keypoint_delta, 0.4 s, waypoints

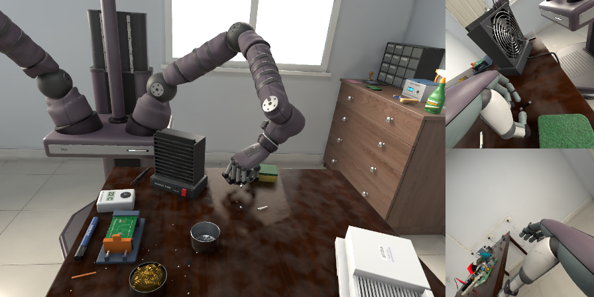R -647 308 482, 86 13 -49, -48 -10 -87, 114, tips 15 -24 137, 21 109 141, 4 109 141, -13 110 136, -28 111 118. L 89 479 764, -3 100 8, 95 0 32, 11, tips 16 -23 121, 16 -61 122, 7 -35 80, -8 -32 70, -22 -32 63. Camera 486, 3 42 90, 100 -6 0

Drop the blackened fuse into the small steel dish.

R500500500500500500500500500 L495517494495500499504500501t500500500i499501501m500500500r500500500l500500500
